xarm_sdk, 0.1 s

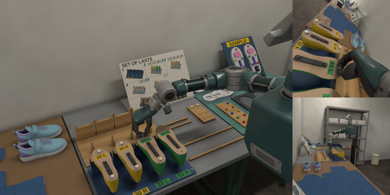R 519 226 126, 0 2 -100, 40 92 2, 6, tips 14 35 125, 24 57 125, 6 55 125, -10 43 56, -22 42 51. Base. Camera -244 702 880, 71 -46 -53, -56 -83 -3
arm.set_servo_cartesian([519.3, 226.3, 126.0, 179.1, -0.6, 156.4])
arm.set_gripper_position(49)
arm.move_thumb(14.2, 35.4, 124.6)
arm.move_index(23.9, 56.8, 125.0)
arm.move_middle(5.8, 55.1, 125.0)
arm.move_ring(-9.7, 42.8, 56.0)
arm.move_little(-21.8, 41.6, 50.6)
base.move(0.0, 0.0, 0.0)

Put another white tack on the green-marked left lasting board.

arm.set_servo_cartesian([519.2, 226.4, 125.7, 179.1, -0.6, 156.4])
arm.set_gripper_position(71)
arm.move_thumb(14.2, 34.5, 124.5)
arm.move_index(23.5, 58.1, 125.0)
arm.move_middle(5.8, 56.3, 125.0)
arm.move_ring(-9.9, 42.2, 55.9)
arm.move_little(-21.1, 40.8, 51.3)
